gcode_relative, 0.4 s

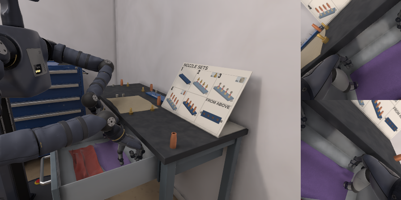R 511 -230 701, -5 -2 -100, 92 38 -5, 50, tips 14 15 125, 24 79 125, 7 79 125, -10 41 66, -21 39 60. L 426 -17 702, -5 -2 -100, -92 -38 5, 49, tips 14 -15 125, 24 -79 125, 7 -79 125, -10 -40 66, -21 -39 59. Base. Camera 496 -831 1147, 15 94 -30, 99 -14 3

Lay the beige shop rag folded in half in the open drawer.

T1 G91 G1 X-18.6 Y-2.0 Z73.6 A1.0 B-1.9 C-0.1 S50.3
T2 G91 G1 X-19.4 Y-2.0 Z73.1 A0.9 B-1.9 C-0.2 S49.5
